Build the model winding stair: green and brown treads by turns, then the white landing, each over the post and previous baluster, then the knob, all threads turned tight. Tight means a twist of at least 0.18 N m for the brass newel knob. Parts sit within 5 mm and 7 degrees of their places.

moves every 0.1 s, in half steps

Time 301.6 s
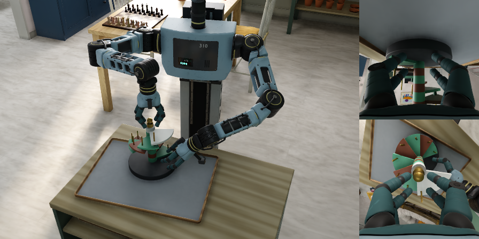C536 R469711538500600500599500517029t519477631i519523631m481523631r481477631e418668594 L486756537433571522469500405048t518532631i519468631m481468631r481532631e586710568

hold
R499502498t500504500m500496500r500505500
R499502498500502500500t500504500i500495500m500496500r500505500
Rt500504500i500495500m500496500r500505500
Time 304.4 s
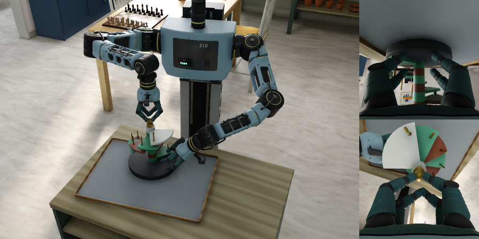C536 R468711547500600500400500503007t518488628i519512630m481507630r481502626e413661600 L486756537433571522469500405048t518532631i519468631m481468631r481532631e585710568

R504502501
Rm500460464 Li500503501
hold
Lt500501501
hold
R500500500500500500500
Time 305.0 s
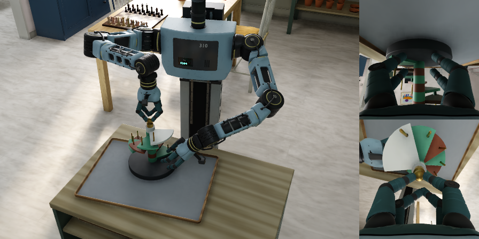C536 R469711547500600500400500510009t518488628i519513630m481509631r481503626e413661599 L486756537433571522469500405047t518532631i519468631m481468631r481532631e585710568

hold
Lt501501500
hold
R500500500500500500500
Ri500457466m500458462r500532471
Rm500459462r500531471
Rm500459463
Rt500521490i500466479m500469477r500522481 Li500502500
R500504500500498498500t500507498i500489496m500492496r500505495
R500504502502496499500t500499500i500501500m500504501r500495500
Rt500497500i500502500m500507501r500492501
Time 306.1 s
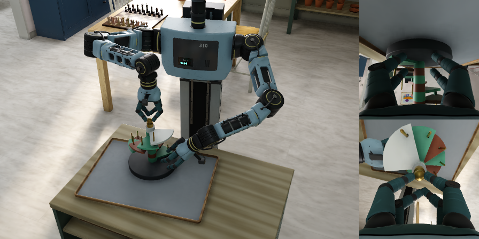C536 R469710547500600499400500509014t518485629i519516631m481511631r481502625e413661599 L486756537433571522469500405048t519532631i519468631m481468631r481532631e585710568

Rt500495499i500504499m500509500r500489501
Rt500488501i500509500m500515500r500478504
R500504500500496500500t500488502i500510500m500512500r500479504 Lt500502500
R498502500500484500500t500495502i500506500m500507500 Li500502501
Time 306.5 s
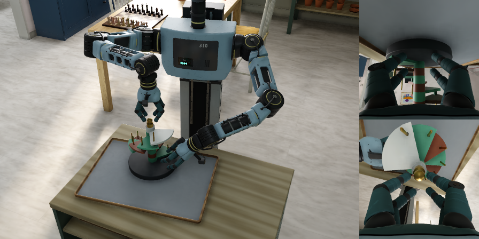C536 R469711547500600500400500508033t518474630i519524631m481524632r481483628e413661599 L486756537433571522469500405048t519532631i519468631m481468631r481532631e585710568

R494502499500466500500t500501501i500502500r500491502
R488502499500432500500i500499500m500500499
R483504496500400500500r500498501
R481504493500376500500r500499501e493512502 Lt501501500
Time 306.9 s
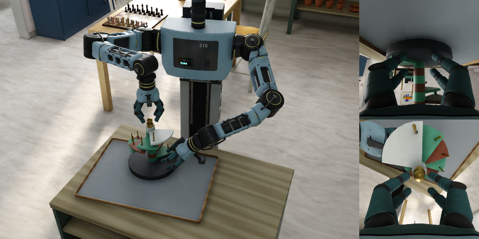C536 R468711547500600501401500484034t518475631i519526631m481526632r481475630e412663600 L486756537433571522469500405048t518532631i519468631m481468631r481532631e585710568

R482504489500366500500m500499500e496510501
R483504486500360500500e501510496
R485504484500358500500r500501500e501512496
R488504481500356502500e506512491
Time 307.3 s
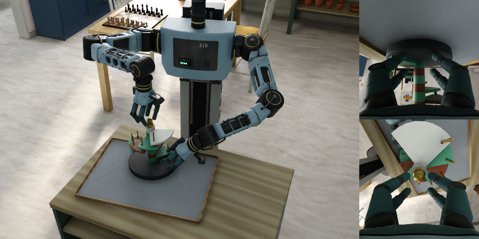C536 R465712545500600501439500421034t518475631i519525631m481526631r481474631e412665599 L486756537433571522468500405048t519532631i519468631m481468631r481532631e585710568

R493504478498356501500e509510490
R499506477500356500500e511510488
R503506478500356500500e511510488
R509504480500356500500e513510487 Lt500501500
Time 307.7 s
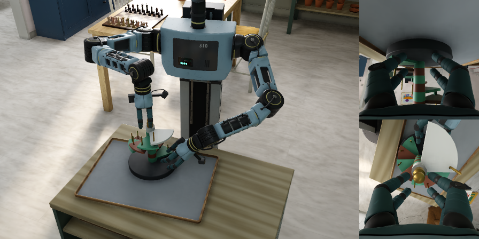C536 R464713542500600500516500401034t518475631i519525631m481526631r481475631e413666598 L486756537433571522468500405048t519532631i519468631m481468631r481532631e585710568

R511504480498356500500e516510483
R516504483500356500500e515506487
R517504488500356502500
R520504493498356501500
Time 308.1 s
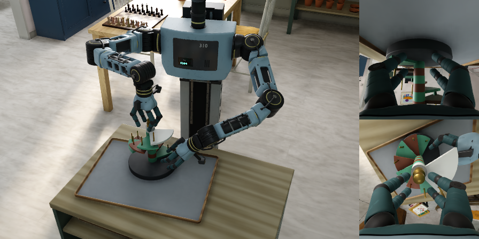C536 R466713538500600500583500444034t518475631i519525631m481526631r481475631e416668595 L486756537433571522469500405048t519532631i519468631m481468631r481532631e585710568

R521504497498358500500
R522506501500358500500 Li500501501
R521504505500358500500e508506494
R520504509500356500500e508504494
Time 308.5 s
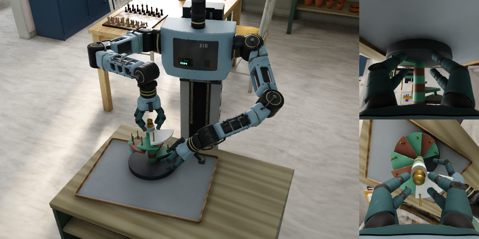C536 R470714538501600499595500531034t518475631i519525631m481526631r481475631e418670594 L486756537433571522469500405048t519532631i519468631m481468631r481532631e585710568

R519504513500356500500e502502499
R515506516500356500500
R512506519500356500500
R507504522500356500500
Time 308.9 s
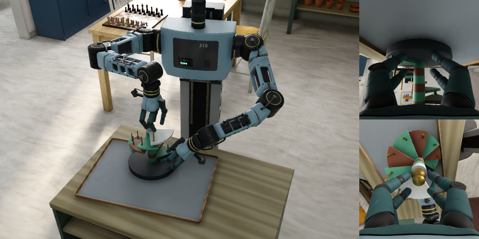C536 R472715540501600500542500591034t518475631i519525631m481526631r481475631e418670594 L486756537433571522469500405048t519532631i519468631m481468631r481532631e585710568

R503504523498358500500e490506506
R499504522498362500500 Lt501500500
R495504521500372500500
R494504515500396500500
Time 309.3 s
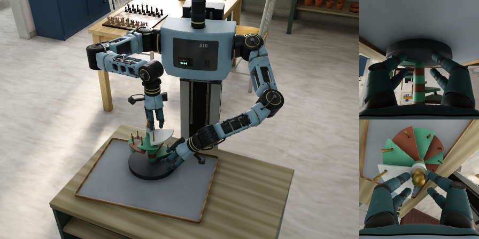C536 R472716544501600500465500594034t518475631i519525631m481526631r481475631e416672595 L486756537433571522469500405048t519532631i519468631m481468631r481532631e585710568

R493502511500426500500
R497502505500458500500
hold
R500500502
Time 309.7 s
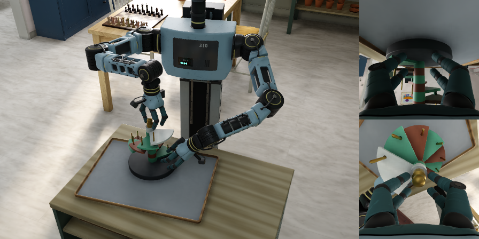C536 R472716545501600500437500578034t518475631i519525631m481526631r481475631e415673595 L486756537433571522468500405048t519532631i519468631m481468631r481532631e585710568

R500500500500498500500
Lt500500501
hold
Rt500501500i500499500m500498500
Rt500505500i500495500m500494500r500504500
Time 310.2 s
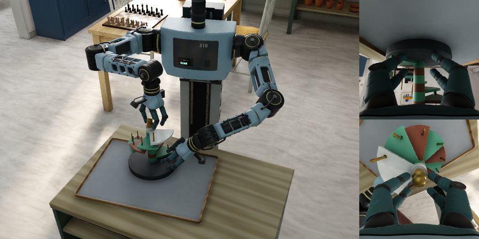C536 R472716545501600500436500577033t518476631i519525631m481525631r481475631e415673595 L486756536433571522469500405048t519532631i519468631m481468631r481532631e585710568

R500498502500502500500
Rt500505500i500495500m500494500r500504500
R498496501t500505500i500495500m500494500r500504500 Li500502500
Rt500503500i500495500m500494500r500504500
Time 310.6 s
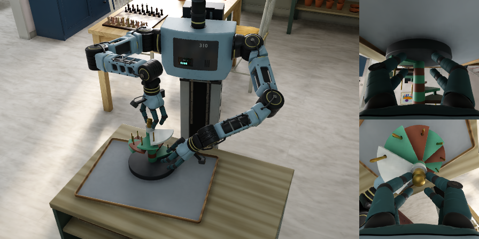C536 R472716545501600500437500577022t518481632i519519631m481518631r481480631e415673595 L486756536433571522469500405048t519532632i519468631m481468631r481532631e586710568

Rt501500500i500495500m500494500r500504500 Lt500501500
Ri500501500m500494500r500504501
Ri500501500m500494500r500504501
Rt500501499m500494499r500504500
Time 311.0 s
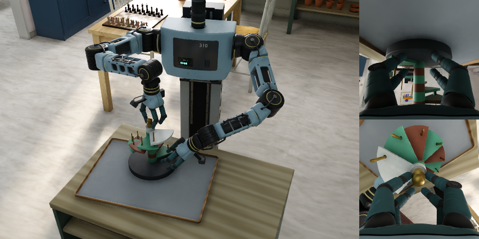C536 R472715546501600500437500577023t519480632i519519632m481511631r481484631e415673595 L486756536433571522469500405048t519532631i519468631m481468631r481532631e586710568

Rm500494500r500506500
R500500498500508500500m500495500r500506500
R502500499500522500500m500496500r500505500
R504500493500550500500r500506500e507490496 Lt500501499
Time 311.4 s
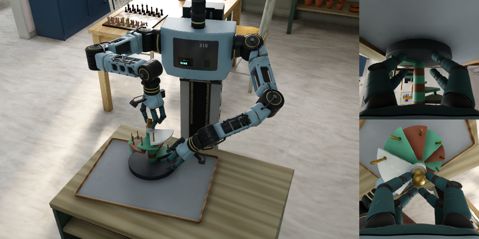C536 R472715545501600500442500582023t519480631i519519632m481505631r481490631e415673595 L486756536433571522469500405048t518532631i519468631m481468631r481532631e586710568

R505500489500580500500r500506500
R504500483500608500500i500497499m500498499r500502499
R503500480500624500500t500514495i500477490m500479488r500520488
R499500479500634500500t500526487i500461476m500464472r500535473
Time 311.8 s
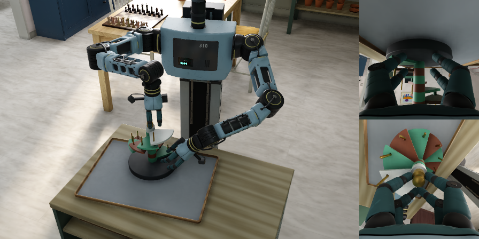C536 R473716542501600500498500600019t519482630i519517631m481504631r481493631e417671594 L486756537433571522469500405048t518533630i519468631m481468631r481532631e585710568

R495500480500638500500t500532482i500455466m500458461r500541462e510490494 Lt500500501
R490500481500638500500r500540463
R488498483500638500500
R485498486500636500500t500527484i500458468r500539465 Lt500500501
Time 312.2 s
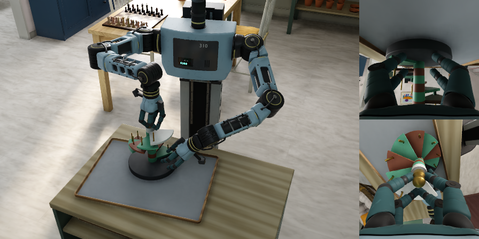C536 R471716539501600500569500572014t519485629i519515630m481502630r481495630e418670594 L486756536433571522469500405048t518532631i519468631m481468631r481532631e585710568

R482498488500632500500
R483498492500612500500e497494503
R487498495500586500500e497492503
R490498498500554500500 Li500502501
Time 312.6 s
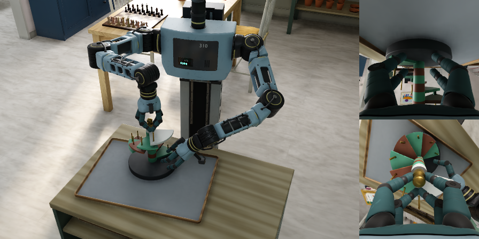C536 R469716538501600499598500520015t519484629i519515630m481503630r481494630e417670594 L486756536433571522469500405048t518532632i519468631m481468631r481532631e586710568

R494498499500528500500 Lt501500500
hold
hold
Lt501500499
hold
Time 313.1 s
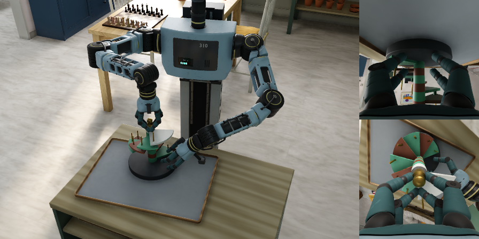C536 R469716538501600499599499512017t519484629i519516631m481503630r481494630e417670594 L486756537433571522469500405048t519532631i519468631m481468631r481532631e585710568

R498500500500502502500
R498498500500506502500i500456466r500540463
R496498499500514500500
R494498501500530500500 Lt500499500
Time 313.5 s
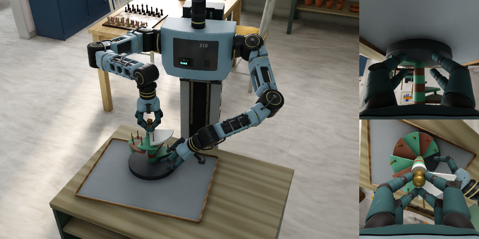C536 R468716538501600499600500507017t519484629i519516631m481503630r481494630e417670594 L486756537433571522469500405048t519532631i519468631m481468631r481532631e585710568

R492500500500544500500
R489500502500554500500
R489498502500560500500 Lt500499501
R489498503500562500500
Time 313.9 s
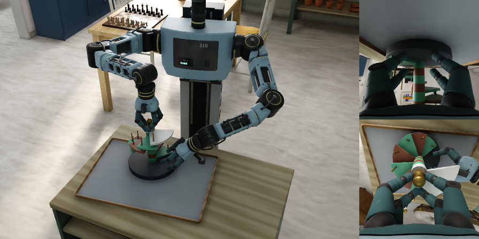C536 R467716538500600499597499477017t519483629i519516631m481503630r481494630e416670595 L486756536433571522469500405048t519532631i519468631m481468631r481532631e585710568

R491498504500558500500e497492503
R493500504500546500500
R495498503502532500500
hold
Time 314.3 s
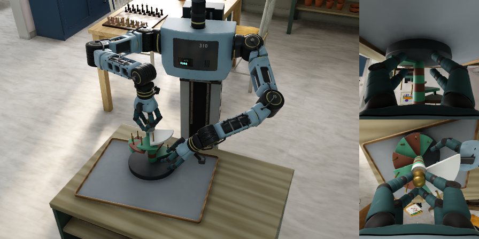C536 R466716538500600499589499455017t518483629i519516631m481503630r481494630e415669596 L486756536433571522469500405048t519532631i519468631m481468631r481532631e586710568

Li500502500
hold
R498498501500502500500
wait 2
R498498501500506500500 Lt500501499
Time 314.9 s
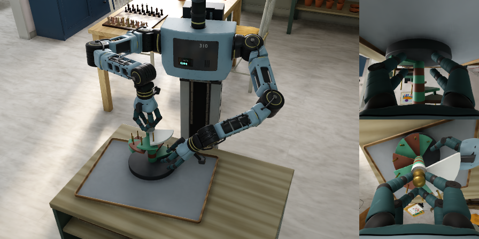C536 R466716538500600499588499452017t518483629i519516631m481503630r481494630e415669596 L486756536433571522469500405048t519532631i519467631m481468631r481532631e586710568

R498498501500512500500 Li500503500
R495498503500526500500 Lt500501500
R493498504500540500500
R493500504502544500500
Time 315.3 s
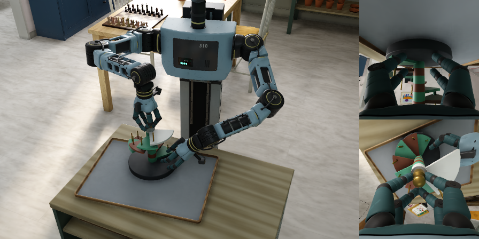C536 R466716539500600499582499443017t518483629i519516631m481503630r481494630e415669596 L486756537433571522469500405048t519532631i519468631m481468631r481532631e585710568

R495500505502540500500
R495498503502528500500
Li500502501
R498498501t501529484i499455465
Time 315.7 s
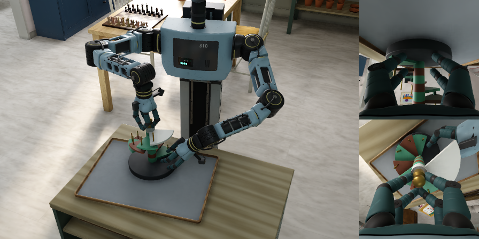C536 R465716539500600499571500430017t518483629i519516631m481503630r481494630e414669596 L486756537433571522469500405048t519532631i519468631m481468631r481532631e586710568

hold
hold
Rt500521490i499465478m500468475r500531477
Rt500506498i500489496m500489495r500510495 Lt500500501
Rt500499500i500501500m500501500r500499500
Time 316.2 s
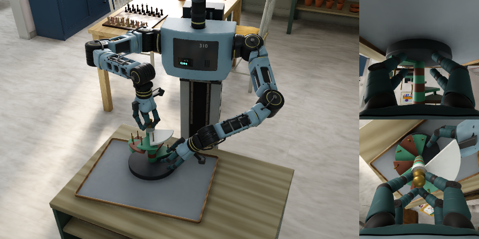C536 R465716539500600499570500429019t518483630i519517631m481504631r481493630e414669596 L486756536433571522469500405048t518532631i519468631m481468631r481532631e585710568

Rt500497500i500503500m500504500r500497500
Rt500495500i500504500m500506500r500494500
Rt500486501i500511500m500521500r500483500
Rt500489501i500511499r500483500
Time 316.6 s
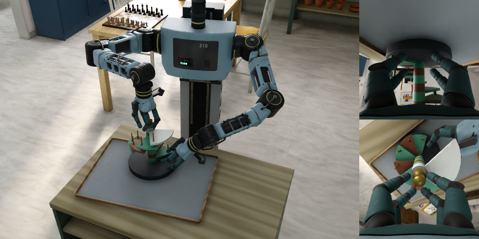C536 R465715539500600499570500428035t518473630i519525631m481516631r481483631e414669596 L486756536433571522469500405048t518532632i519468631m481468631r481532631e586710568

Rt500496501i500505500r500487500
Rt500502500 Lt500500499
Rr500497500
hold
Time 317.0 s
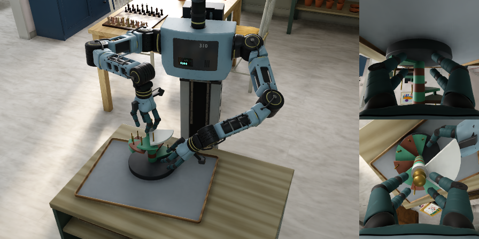C536 R465715539500600500570500428039t518472631i519528631m481526631r481474631e414669596 L486756537433571522469500405048t518532631i519468631m481468631r481532631e585710568

Rm500501500
Li500502501
hold
Lt501500500
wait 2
R500496500 L500508502t500500501
R500488500 L500504502
R500468500 L501498502
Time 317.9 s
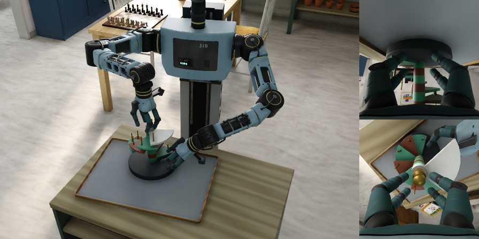C536 R465715539500600500570500428039t518473631i519528631m481527631r481473631e414669596 L486756537433571522469500405047t519532631i519468631m481468631r481532631e585710568

R500448502t500499500i500501500m500502500r500498500 L504490501
R497430503t500487500i500513500m500514500r500486500 L513484497i500502500
R494418507t500484500i500516500m500516500r500484500e507462504 L526482494
R482424514 L544486488i500499499
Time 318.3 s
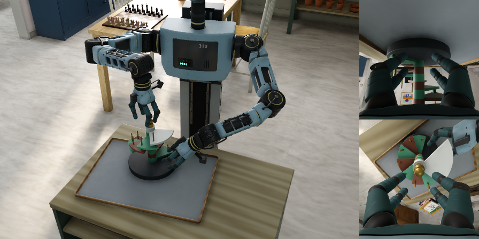C536 R464705539500600500570500428057t518463631i519536631m481536632r481464631e415665597 L488754536433571522469500405046t519532632i519470632m481468631r481532631e588710568

R462438522t500494500i500507500 L560488484t500500499
R437462532 L571490478
R412480542 L578490476i500499500
R400492548 L578484476
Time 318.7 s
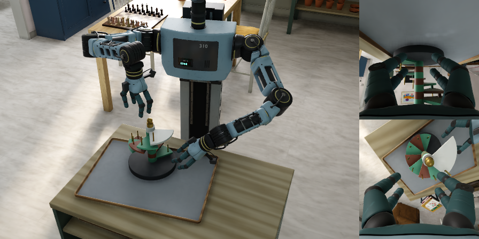C536 R455697543500600499570499428070t518457631i519543631m481543631r481457631e410662602 L498753532432571521469499405047t519532631i519469631m481468631r481532631e594709570

R402498548 L573474479
R418500540 L560460482e534474502
R442500529 L546448487
R465500518 L531446491
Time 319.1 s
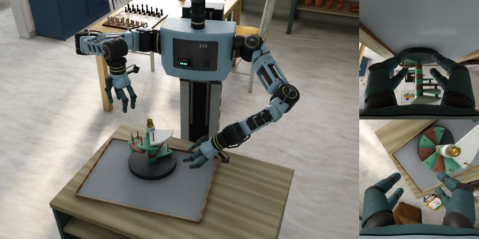C536 R441697550500600499570499428070t518457631i519543631m481543631r481457631e401665612 L509747529433571521469499405047t519532631i519468631m481468631r481532631e601705571

L517456496
L508472500
hold
hold
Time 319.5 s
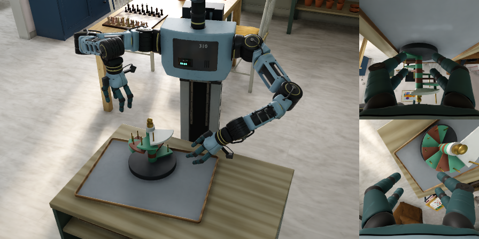C536 R439697550500600500570500428070t518457631i519543631m481543631r481457631e400665613 L511741528433571521469499405047t519532631i519468631m481468631r481532631e603703570

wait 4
R501498504
hold
hold
hold
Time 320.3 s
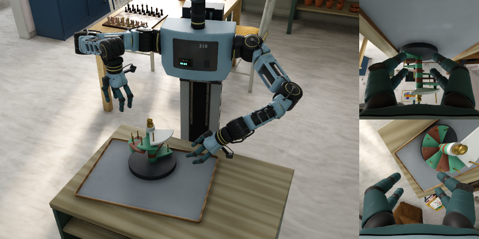C536 R439697551500600500570500428070t518457631i519543631m481543631r481457631e400665613 L511741528433571522469499405047t519532631i519468631m481468631r481532631e603703570

hold
hold
hold
hold
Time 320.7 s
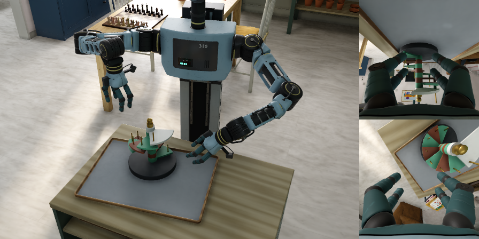C536 R439697551500600500570500428070t518457631i519543631m481543631r481457631e400665613 L511741528433571522469499405047t519532631i519468631m481468631r481532631e603703570

hold
hold
hold
hold
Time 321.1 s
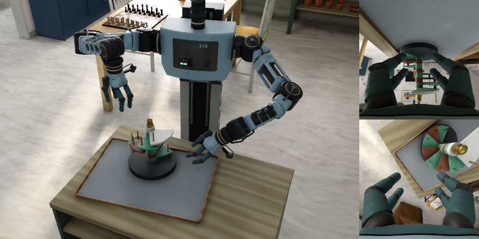C536 R439697551500600500570500428070t518457631i519543631m481543631r481457631e400665613 L511741528433571522469499405047t519532631i519468631m481468631r481532631e603703570

done
